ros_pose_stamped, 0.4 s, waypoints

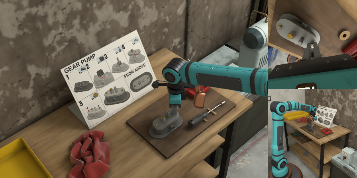R 686 -38 80, 0 0 -100, 44 -90 0, 9. Camera 241 895 1190, 42 -60 -69, -85 -52 -7
pose: {position: {x: 0.6857, y: -0.0379, z: 0.0805}, orientation: {x: -0.974, y: -0.227, z: 0.000, w: 0.000}}
gripper: {position: 0.0093}

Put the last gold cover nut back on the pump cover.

pose: {position: {x: 0.6859, y: -0.0375, z: 0.0803}, orientation: {x: -0.974, y: -0.228, z: 0.001, w: 0.000}}
gripper: {position: 0.0243}
